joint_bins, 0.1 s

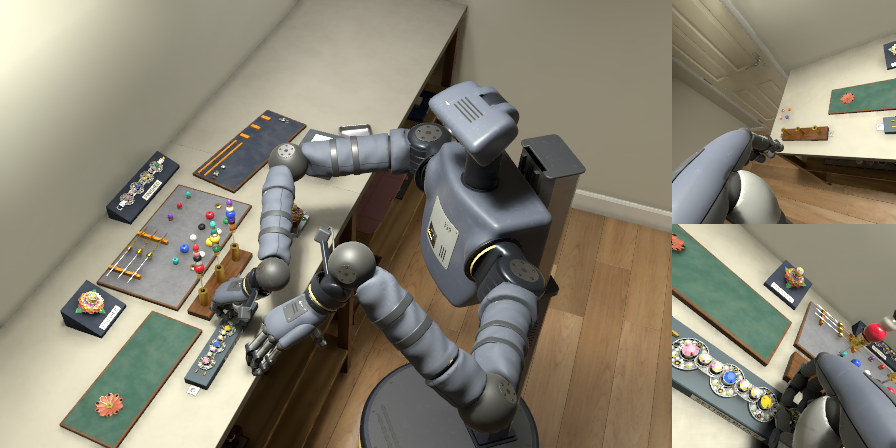R joints 85 17 -99 90 49 -95 113, 591 -71 28, 3 -2 -100, 79 -61 3, 1, tips 18 34 106, 19 56 108, 6 44 67, -10 42 59, -22 41 54. L joints 110 57 -68 97 82 -99 38, 531 301 374, 0 0 -100, -100 0 0, 96, tips 15 12 123, 21 -106 124, 4 -106 125, -13 -107 122, -28 -104 102. Torso joints 655. Base. Camera 676 1073 1420, -20 -69 -69, -96 27 1

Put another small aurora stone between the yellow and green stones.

128 128 128 128 128 128 128 12 128 127 128 128 129 128 128 128 128 128 128 128 128 128 128 128 128 128 128 128 128 128 255 128 128 128 128 128 128 128 128 128 128 128 128 128 128 128 128 128 128 128
